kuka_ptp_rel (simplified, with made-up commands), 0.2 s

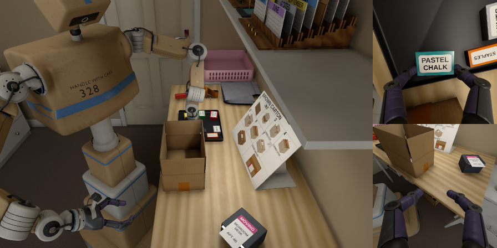R joints 25 54 -33 86 -54 20 119, 415 -248 168, 30 81 -50, 94 -35 0, 50, tips 0 -33 146, 0 33 146. L joints 77 37 -125 95 -60 -17 -8, 298 358 26, -7 19 -98, 93 38 1, 73, tips 0 46 146, 0 -43 147. Torso joints 619. Base. Camera 854 -513 872, -46 66 -60, 83 56 -2

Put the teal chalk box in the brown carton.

R: GRIP(49.4)
L: GRIP(58.0)
L: SET_thumb({thumb_x 0.0, thumb_y -0.9, thumb_z 0.1})
L: SET_index({index_x 0.0, index_y 2.7, index_z -0.2})
